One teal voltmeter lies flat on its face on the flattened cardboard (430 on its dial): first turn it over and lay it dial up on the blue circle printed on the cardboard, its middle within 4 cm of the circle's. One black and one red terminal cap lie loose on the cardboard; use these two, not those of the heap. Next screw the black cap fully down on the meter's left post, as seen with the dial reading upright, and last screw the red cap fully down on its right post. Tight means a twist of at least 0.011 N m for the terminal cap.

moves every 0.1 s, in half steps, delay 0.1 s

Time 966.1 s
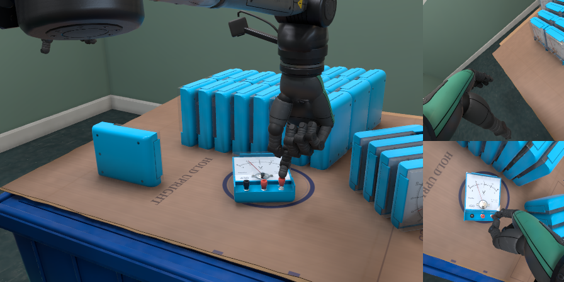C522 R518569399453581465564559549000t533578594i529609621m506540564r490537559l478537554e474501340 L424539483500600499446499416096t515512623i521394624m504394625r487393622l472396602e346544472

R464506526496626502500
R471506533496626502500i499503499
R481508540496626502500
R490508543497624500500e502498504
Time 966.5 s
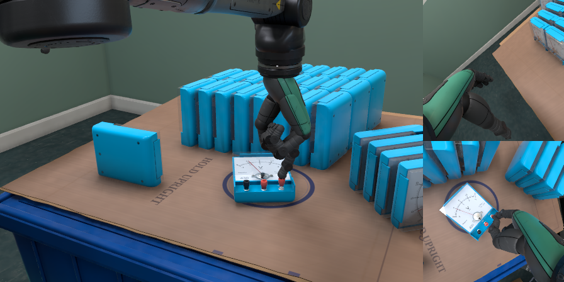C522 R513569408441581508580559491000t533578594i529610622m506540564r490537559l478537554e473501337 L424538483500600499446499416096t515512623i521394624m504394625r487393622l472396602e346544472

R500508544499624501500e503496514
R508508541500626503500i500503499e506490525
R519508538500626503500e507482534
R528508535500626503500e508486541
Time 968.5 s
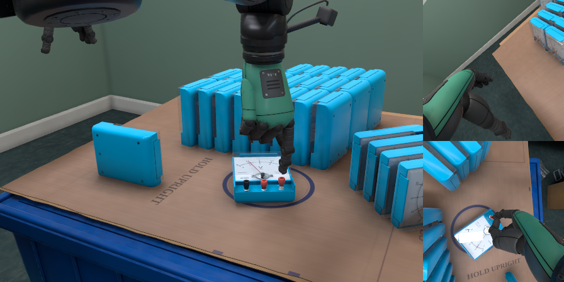C522 R516567418468580551542560432000t533578594i529610622m506540564r490537559l478537554e474498340 L424538482500600499446499416096t515512623i521394624m504394625r487393622l472396602e346544472

R483500459500376500500
R493500458501376501500
R502502458500376503500
R510500460499376501500
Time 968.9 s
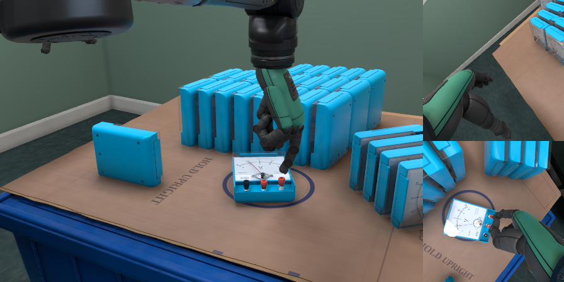C522 R514567407440580508579560489000t533578594i529610622m506540564r490537559l478537554e473500337 L424538482500600499446499416096t515512623i521394624m504394625r487393622l472396602e346544472

R519500463500376500500e504504510
R527500468501376501500
R533502474501376501500
R538500483501376501500
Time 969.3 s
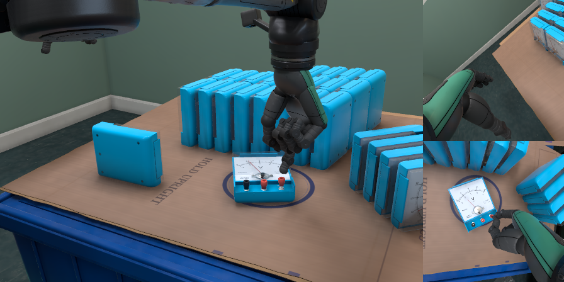C522 R521567398460580455553560560000t533578594i529610622m506540564r490537559l478537554e474500342 L424539483500600499446499416096t515512623i521394624m504394625r487393622l472396602e346544472

R542500490501376501500
R542500502501374501500
R541500509501374501500
R537502519500376500500
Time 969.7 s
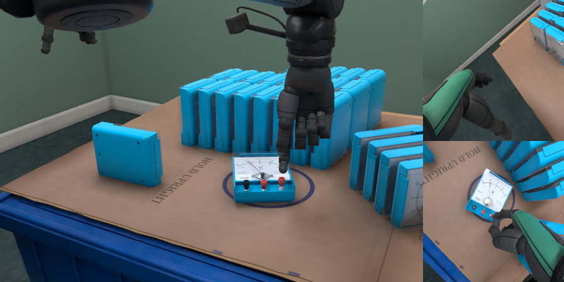C522 R530567398503580440496560580000t533578594i529610622m506540564r490537559l478537554e475499351 L424539483500600499446499416096t515512623i521394624m504394625r487393622l472396602e346544472

R533502526501376501500
R525500535501376501500
R519500538501376501500
R509500539501376501500
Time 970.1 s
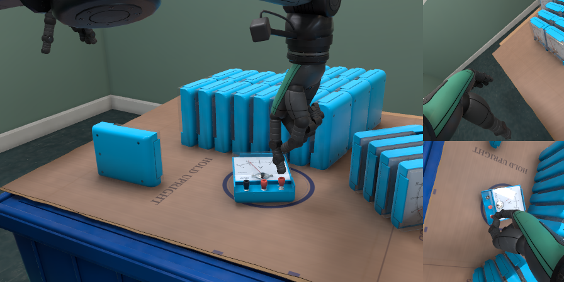C522 R537568406548580463436560548000t533578594i529610622m506540564r490537559l478537554e476499357 L424539483500600499446499416096t515512623i521394624m504394625r487393622l472396602e346544472

R501500542501376501500
R490500543501376501500
R483500539501376501500
R474500533501376501500
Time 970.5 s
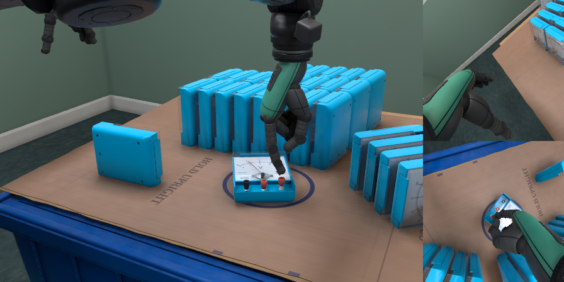C522 R536568417557580520425560473000t533578594i529610622m506540564r490537559l478537554e476499356 L424539483500600499446499416096t515512623i521394624m504394625r487393622l472396602e346544472

R470500526501384501500e499510472
R478500515500426500500
R490500504500470500500
hold
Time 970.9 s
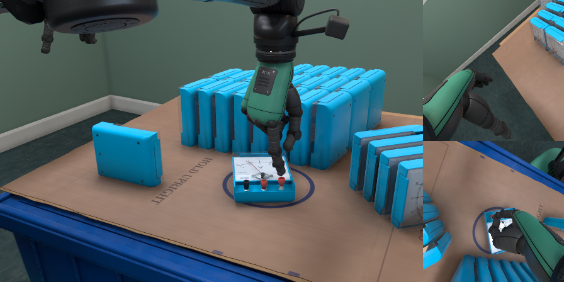C522 R531568421543580543444560443000t533578594i529610622m506540564r490537559l478537554e476500351 L424538482500600499446499416096t515512623i521394624m504394625r487393622l472396602e346544472

hold
R503508500
R507518501499510501500
R518516492499550501500
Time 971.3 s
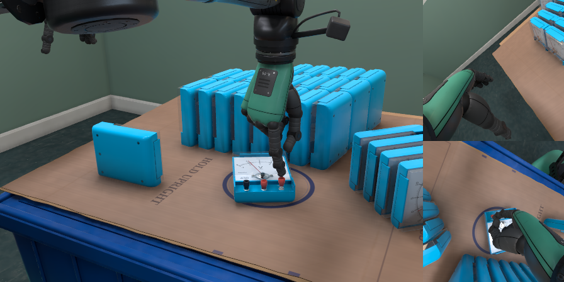C522 R532569421544580540441559446000t533578594i529609622m506540564r490537559l478537554e476501353 L424538482500600499446499416096t515512623i521394624m504394625r487393622l472396602e346544472

R528510482500594500500
R530508471500618497500
R527508463500624497500
R517508456500626497500i498502499
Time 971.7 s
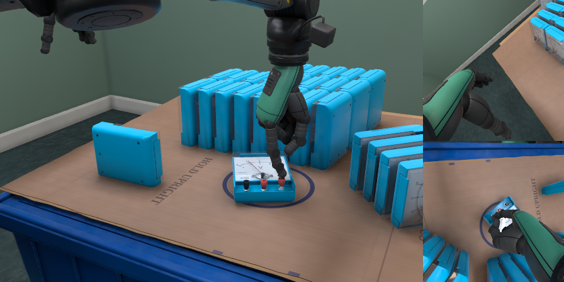C522 R538570414559581501419559496000t533578594i530608622m506540564r490537559l478537554e476500358 L424539483500600499446499416096t515512623i521394624m504394625r487393622l472396602e346544472

R509508453501626496500
R499506452500626494500i498503499
R492506454498626496500i499504498
R481506459497626497500i499504498
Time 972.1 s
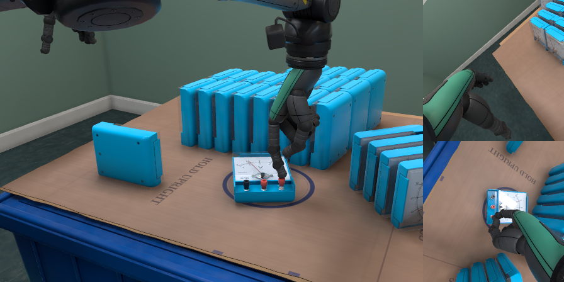C522 R536570402533581451453559565000t533578594i529608621m506540564r490537559l478537554e476500357 L424539483500600499446499416096t515512623i521394624m504394625r487393622l472396602e346544472

R471506464496626496500
R464506471496626496500i498502500
R460506478496626496500e494504448
R456506488496626496500i498502500
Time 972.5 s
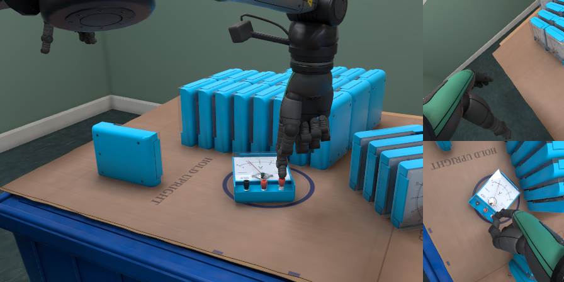C522 R528570397490580441511560580000t533578594i529608622m506540564r490537559l478537554e475500349 L424538483500600499446499416096t515512623i521394624m504394625r487393622l472396602e346544472

R455506498496626499500i498504499
R456506508496626499500i498505498
R459506517496626499500i499505498
R465506528494626500500
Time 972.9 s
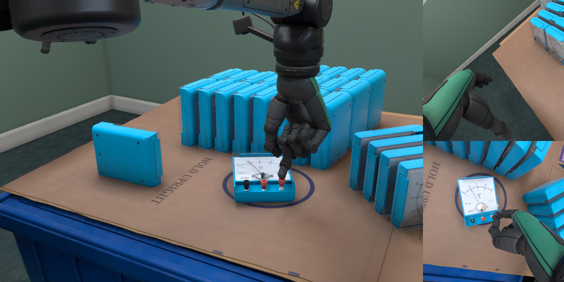C522 R516570401446581476573559535000t533578594i529610621m506540564r490537559l478537554e474501339 L424538482500600499446499416096t515512623i521394624m504394625r487393622l472396602e346545472

R473508535496628502500
R481508540496628502500
R488508541496626502500e502498504
R498508542497626503500e505496515
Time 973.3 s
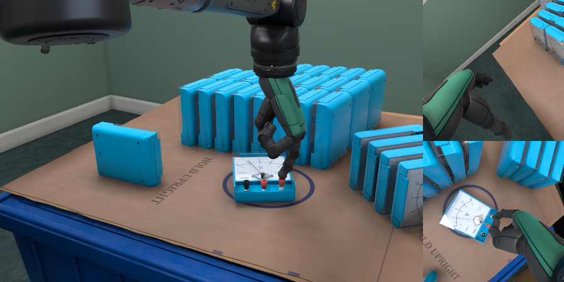C522 R513570412447581526573559466000t533578594i528610621m506540564r490537559l478537554e473501337 L424538483500600499446499416096t515512623i521394624m504394625r487393622l472396602e346544472

R510508542499626501500
R519508538500626503500
R526508533500626503500i500504499
R536508526500626503500
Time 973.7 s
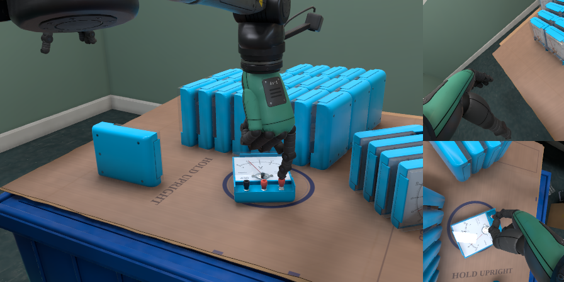C522 R519569421487580558520560422000t533578594i528611621m506540564r490537559l478537554e474497343 L424538482500600499446499416096t515512623i521394624m504394625r487393622l472396602e346544472

R539508517500618503500
R527508509500578503500
Ri500504498
Ri500504498
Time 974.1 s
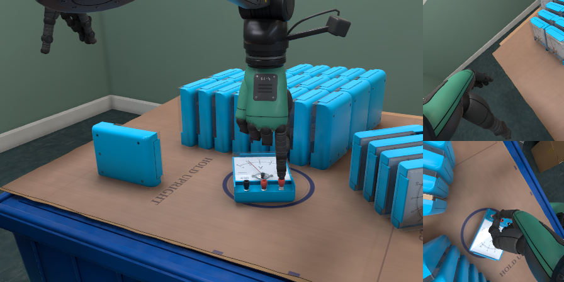C522 R525570423512581557484559421000t533578594i529611621m506540564r490537559l478537554e474495350 L424539483500600499446499416096t515512623i521394624m504394625r487393622l472396602e346544472

hold
Ri500503499
R500504497i500502499
R498500496
R498494496
R497486497503494500500
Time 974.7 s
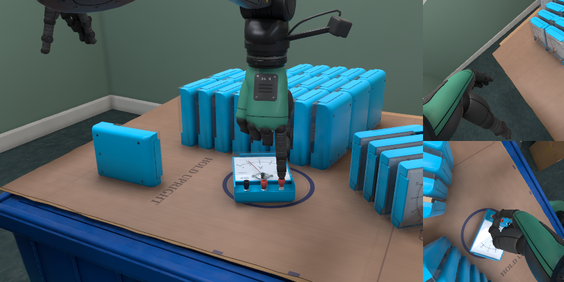C522 R525569422512581558484559421000t533578594i529612621m506540564r490537559l478537554e474495349 L424539483500600499446499416096t515512623i521394624m504394625r487393622l472396602e346544472

R484484493503452500500i500499500
R469488487501406501500i500498501
R464494477501382501500i500498501
R468498470501378501500
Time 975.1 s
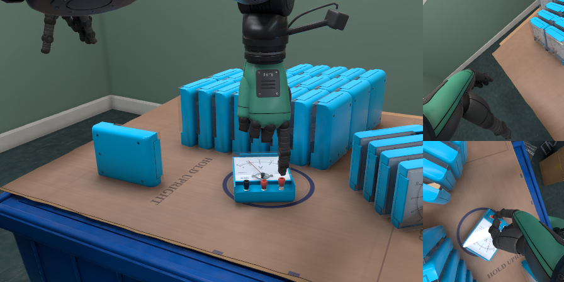C522 R519567420486580558518560422000t533578594i529611621m506540564r490537559l478537554e474496343 L424538483500600499446499416096t515512623i521394624m504394625r487393622l472396602e346544472

R476500464501376501500e496524466
R482500461501376501500e498522476
R493502458500376503500e498512487
R502500458500376500500e500506494
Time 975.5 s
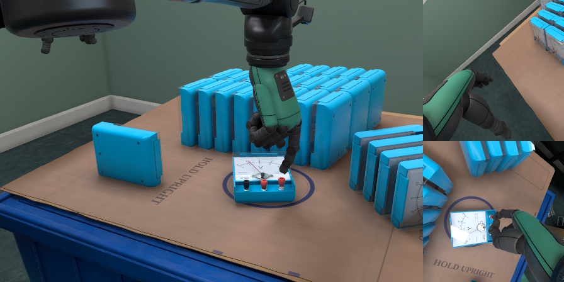C522 R514567412446580527571561464000t533578594i529610621m506540564r490537559l478537554e473500338 L424539483500600499446499416096t515512623i521394624m504394625r487393622l472396602e346545472

R512500459500376500500e502502504
R517500461501376501500
R527500468501376501500
R535500475501376501500
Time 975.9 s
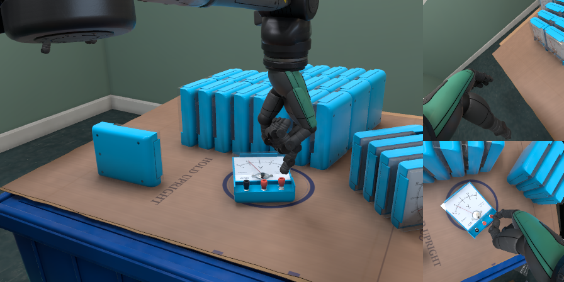C522 R518567401447580470569561539000t533578594i529610621m506540564r490537559l478537554e474500340 L424539483500600499446499416096t515512623i521394624m504394625r487393622l472396602e346544472

R539500482501376501500
R539500491501376501500
R541502500501376501500
R540502510503374500500
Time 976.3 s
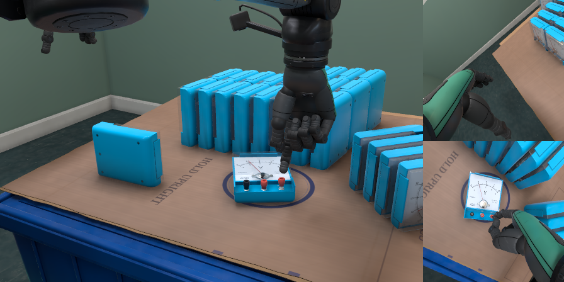C522 R526567397482579442522561576000t533578594i529610621m506540564r490537559l478537554e475499349 L424539483500600499446499416096t515512623i521394624m504394625r487393622l472396602e346544472

R539500520503374500500
R533500526501376501500
R526500533501376501500
R519502538501376501500
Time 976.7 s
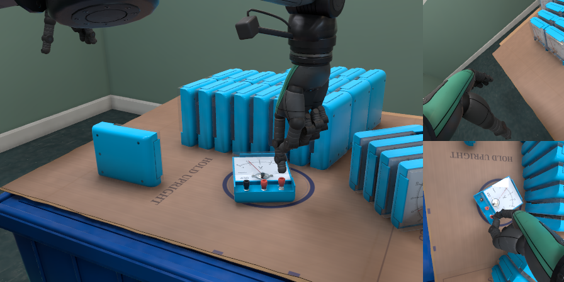C522 R536568403538580454448560560000t533578594i529610621m506540564r490537559l478537554e476499356 L424539483500600499446499416096t515512623i521394624m504394625r487393622l472396602e346544472

R510500542503376500500
R501500542503376500500
R491500541501376501500
R483500539501376501500
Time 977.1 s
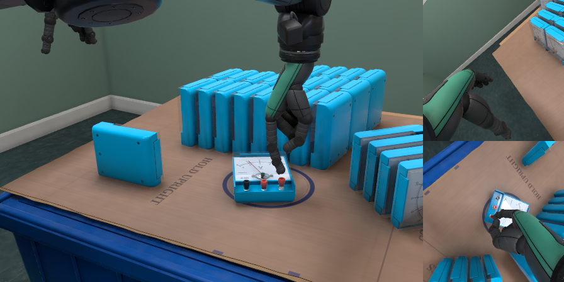C522 R538568412560580494420560508000t533578594i529610621m506540564r490537559l478537554e476499357 L424539483500600499446499416096t515512623i521394624m504394625r487393622l472396602e346544472

R474500533501376501500e499508475
R471500525501386501500e501510473
R478500515500426500500
R490500507500470500500
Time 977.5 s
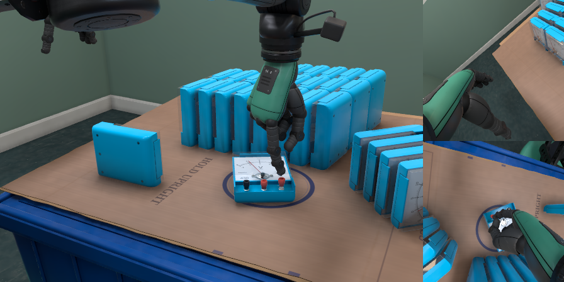C522 R532568421545580540440560447000t533578594i529610621m506540564r490537559l478537554e476500352 L424538482500600499446499416096t515512623i521394624m504394625r487393622l472396602e346544472

hold
hold
R500510500
R503518497500508500500
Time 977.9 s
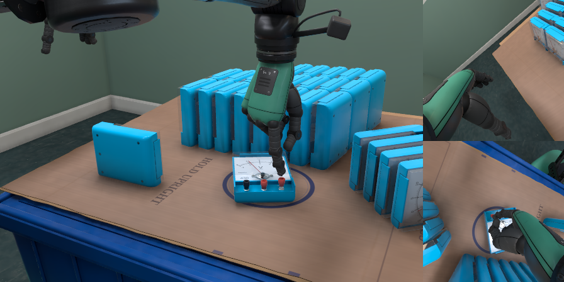C522 R532568421542580543443560443000t533578594i529610621m506540564r490537559l478537554e476500352 L424539483500600499446499416096t515512623i521394624m504394625r487393622l472396602e346544472

R515516490499548499500
R528510479499594499500
R533510471500618497500
R529508461500624497500
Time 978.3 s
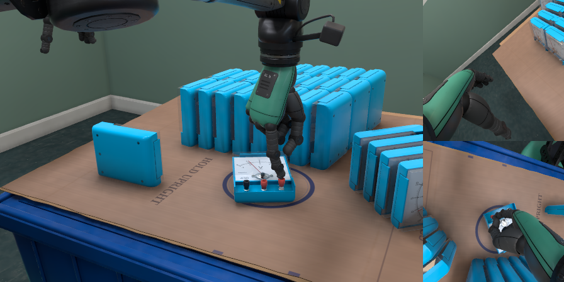C522 R535570418556581520425559471000t533578594i529608622m506540564r490537559l478537554e476500357 L424538482500600499446499416096t515512623i521394624m504394625r487393622l472396602e346544472

R519508454500626497500
R512508453498626496500i500503499
R499508452500626494500
R490508452498626493500i501504498
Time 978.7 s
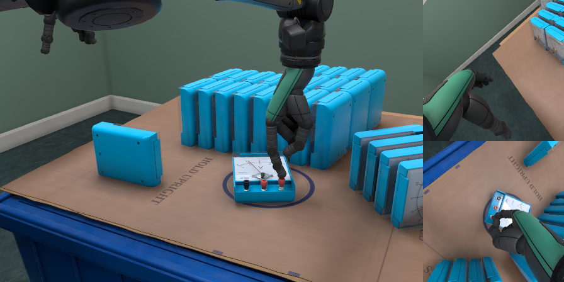C522 R538570407551581470429559539000t533578594i528608622m506540564r490537559l478537554e476500358 L424539483500600499446499416096t515512623i521394624m504394625r487393622l472396602e346544472

R481508457497626494500
R472508463497624497500i501505498
R464508468497624497500i501503499
R458506477494626497500i501504499e495504451
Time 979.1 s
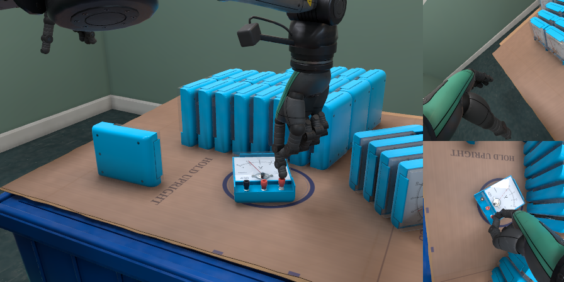C522 R532570399510581442485559579000t533578594i528609621m506540564r490537559l478537554e475499351 L424539483500600499446499416096t515512623i521394624m504394625r487393622l472396602e346544472

R456506488494626497500
R455508498496626499500
R455508510496626499500
R458508518494626500500i501504499
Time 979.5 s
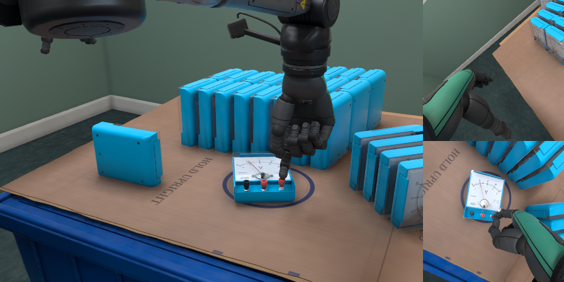C522 R521570398462581456552559562000t533578594i529609621m506540564r490537559l478537554e474501340 L424538483500600499446499416096t515512623i521394624m504394625r487393622l472396602e346544472

R464508526496624502500
R471508533496624502500
R480508539497626503500i501505498
R487508543497626503500i501504498e503500506
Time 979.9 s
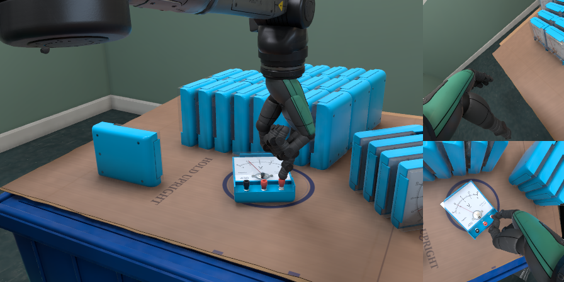C522 R514570406441581501581559500000t533578594i529610622m506540564r490537559l478537554e473501336 L424538482500600499446499416096t515512623i521394624m504394625r487393622l472396602e346544472

R500508544499626504500
R508508544499626504500
R519510541499626504500
R528510535500624503500i500502499
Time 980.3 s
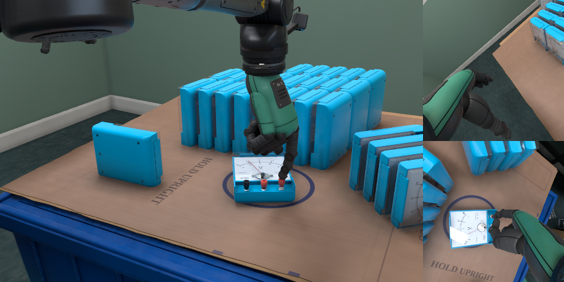C522 R515570417463581547551559438000t533578594i530612621m506540564r490537559l478537554e474498341 L424538482500600499446499416096t515512623i521394624m504394625r487393622l472396602e346544472

R536510526501624501500
R539510517501618501500
R527508509503578503500i499502499
R513508504503532503500i499502499
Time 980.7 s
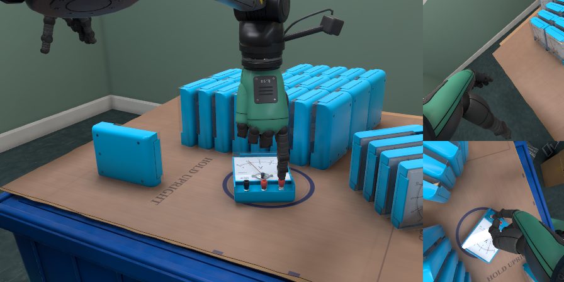C522 R524570422509581558489559420000t533578594i529611621m506540564r490537559l478537554e474495349 L424538482500600499446499416096t515512623i521394624m504394625r487393622l472396602e346544472

Ri499501499
Ri499501500
Ri500501500
R500504500i499500500
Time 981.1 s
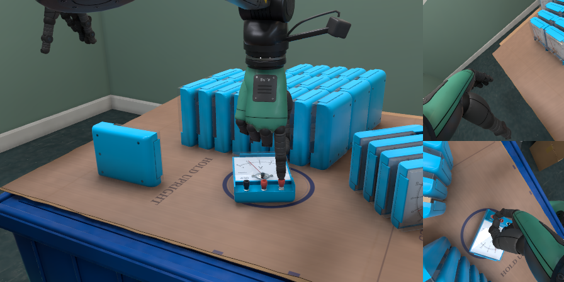C522 R524570423512581558484559421000t533578594i529611621m506540564r490537559l478537554e474495350 L424538482500600499446499416096t515512623i521394624m504394625r487393622l472396602e346544472

R500500497i500501500
R500494497
R497486497503494500500i500501500
R484484493503452500500
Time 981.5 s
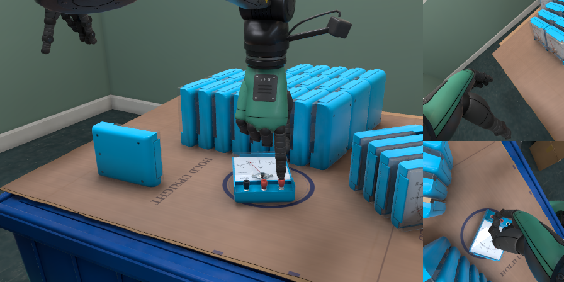C522 R524569422512580558484559421000t533578594i529611621m506540564r490537559l478537554e474495349 L424539483500600499446499416096t515512623i521394624m504394625r487393622l472396602e346544472

R470486485501406501500i500499500
R464494477501382501500
R468498470501378501500i500499500
R476502464500376500500
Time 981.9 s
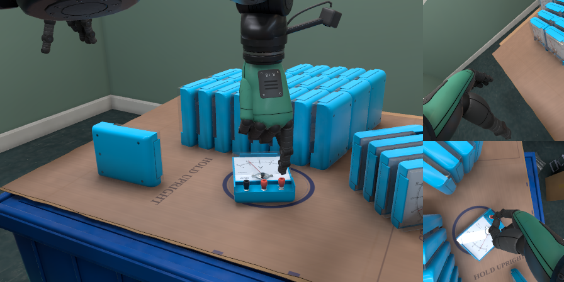C522 R516567418468580551542560432000t533578594i529610621m506540564r490537559l478537554e473497341 L424538482500600499446499416096t515512623i521394624m504394625r487393622l472396602e346544472

R482500461499376501500e497520475
R492500459499376501500
R502500458500376503500
R513500460501376501500
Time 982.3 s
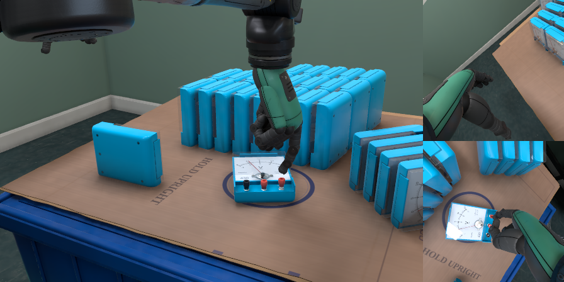C522 R513567409442580514577560480000t533578594i529610621m506540564r490537559l478537554e473500337 L424538483500600499446499416096t515512623i521394624m504394625r487393622l472396602e346544472

R519500463501376501500
R527500468501376501500
R533500474501376501500
R539500482501376501500
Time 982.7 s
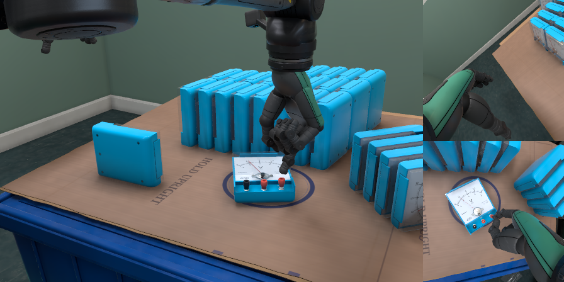C522 R519567400451580465564561547000t533578594i529610621m506540564r490537559l478537554e474499342 L424538483500600499446499416096t515512623i521394624m504394625r487393622l472396602e346544472

R541502489500376500500
R542502502501374501500
R540500510501374501500
R537500519503376500500
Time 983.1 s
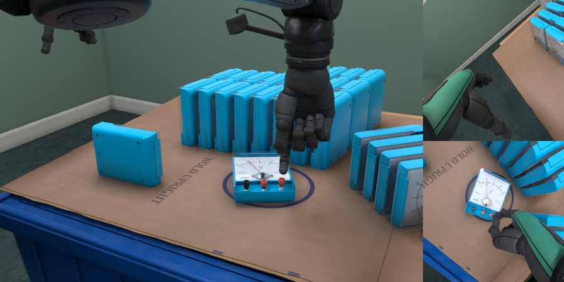C522 R529568398496579439504561579000t533578594i529610621m506540564r490537559l478537554e475498351 L424539483500600499446499416096t515512623i521394624m504394625r487393622l472396602e346544472

R533500526503376500500
R526502533501376501500
R518502539501376501500
R510500542501376501500
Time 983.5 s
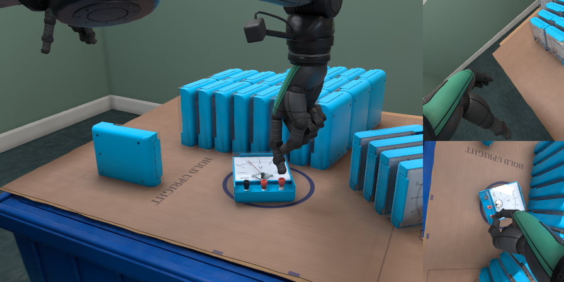C522 R537568404544580459442560554000t533578594i529610621m506540564r490537559l478537554e476499357 L424539483500600499446499416096t515512623i521394624m504394625r487393622l472396602e346544472

R501500542501376501500e500506500
R490500540500376500500e503508491
R483502536500376500500
R474498533501376501500
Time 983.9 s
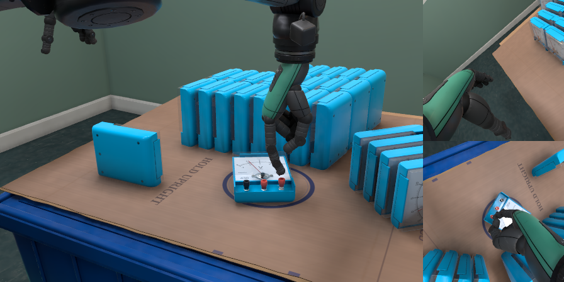C522 R537568415560580507421560489000t533578594i529610621m506540564r490537559l478537554e476500355 L424539483500600499446499416096t515512623i521394624m504394625r487393622l472396602e346544472

R471500528501384501500
R479500516501426501500
R492500506500470500500
hold
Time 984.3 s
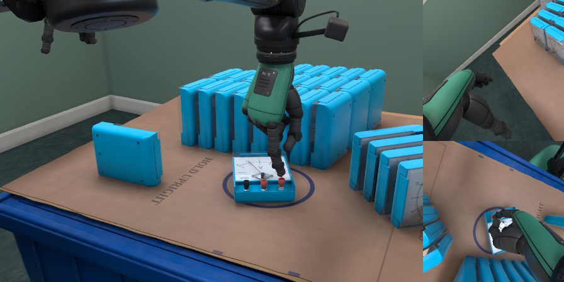C522 R531568421542580543444560443000t533578594i529610621m506540564r490537559l478537554e476500351 L424539483500600499446499416096t515512623i521394624m504394625r487393622l472396602e346544472

hold
R501508501
R504516501500510503500
R515516493499550501500
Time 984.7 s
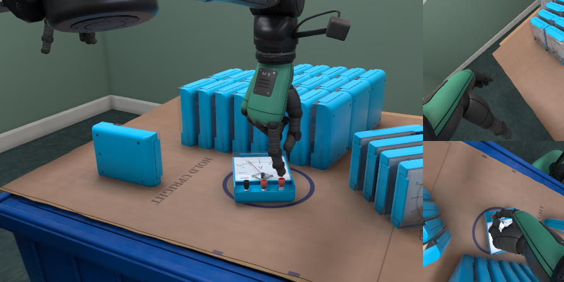C522 R532569421543580542444560443000t533578594i529610621m506540564r490537559l478537554e476500353 L424539483500600499446499416096t515512623i521394624m504394625r487393622l472396602e346544472

R528508479499594499500
R532508469499618499500i500501500
R527506463500624497500
R517506456500626497500i499502500
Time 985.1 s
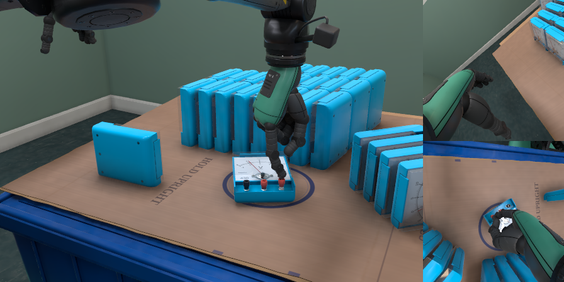C522 R538570414559581501419559497000t533578594i529608622m506540564r490537559l478537554e476500358 L424539483500600499446499416096t515512623i521394624m504394625r487393622l472396602e346544472

R509506453498626496500i499503499
R499506452498626496500
R489506454498626496500i500504499
R478506457498626496500
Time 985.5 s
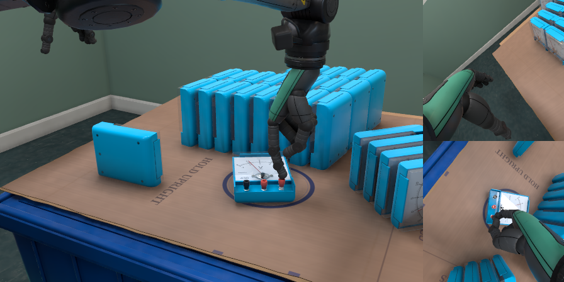C522 R537570405543581460440559554000t533578594i529608622m506540564r490537559l478537554e476500357 L424539483500600499446499416096t515512623i521394624m504394625r487393622l472396602e346544472

R469506463497626497500i500505499
R464506471496626496500e497504456
R458506480494626497500
R454508490496626499500i500506497
